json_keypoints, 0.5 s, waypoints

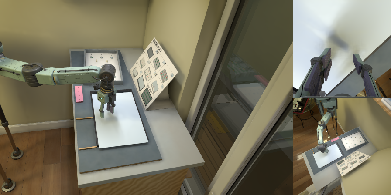R 822 -345 64, 0 1 -100, -74 -67 0, 50. Base. Camera 739 -1239 913, 24 74 -63, 97 -20 13
{"arm": {"points": [822.7, -345.4, 184.5, 847.9, -321.1, 64.5, 796.4, -368.2, 64.4]}, "base": [0.0, 0.0, 0.000]}

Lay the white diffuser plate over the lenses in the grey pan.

{"arm": {"points": [823.3, -347.1, 164.2, 849.0, -323.8, 44.1, 797.9, -371.2, 44.2]}, "base": [0.1, -0.1, 0.000]}
